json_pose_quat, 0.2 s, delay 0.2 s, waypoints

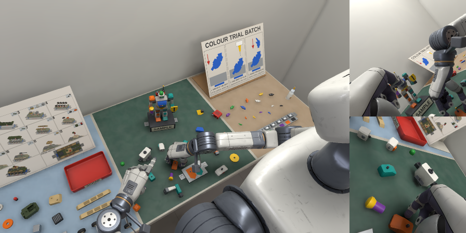R 427 60 16, 1 1 -100, 68 73 1, 20, tips 15 22 124, 15 71 125, 6 44 74, -10 40 66, -21 39 60. L 381 205 150, 41 -57 -71, -41 58 -71, 72, tips 15 12 123, 15 -106 124, 6 -44 74, -10 -40 66, -21 -39 60. Base. Camera 40 340 960, 51 -34 -79, -50 -87 5
{"right": {"position": [0.427, 0.060, 0.016], "rotation": [0.002, 0.365, 0.931, 0.003], "gripper": 0.020, "thumb": [0.015, 0.022, 0.124], "index": [0.015, 0.071, 0.125], "middle": [0.006, 0.044, 0.074], "ring": [-0.010, 0.040, 0.066], "little": [-0.021, 0.039, 0.060]}, "left": {"position": [0.381, 0.205, 0.150], "rotation": [0.119, -0.283, 0.880, -0.362], "gripper": 0.072, "thumb": [0.015, 0.012, 0.123], "index": [0.015, -0.106, 0.124], "middle": [0.006, -0.044, 0.074], "ring": [-0.010, -0.040, 0.066], "little": [-0.021, -0.039, 0.060]}, "base": [0.000, 0.000, 0.000]}

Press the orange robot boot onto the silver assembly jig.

{"right": {"position": [0.427, 0.060, 0.013], "rotation": [-0.003, 0.362, 0.932, -0.001], "gripper": 0.012, "thumb": [0.015, 0.027, 0.124], "index": [0.016, 0.064, 0.125], "ring": [-0.010, 0.040, 0.065], "little": [-0.021, 0.039, 0.059]}, "left": {"position": [0.381, 0.205, 0.149], "middle": [0.006, -0.043, 0.075], "ring": [-0.010, -0.039, 0.068]}, "base": [0.000, 0.000, 0.001]}
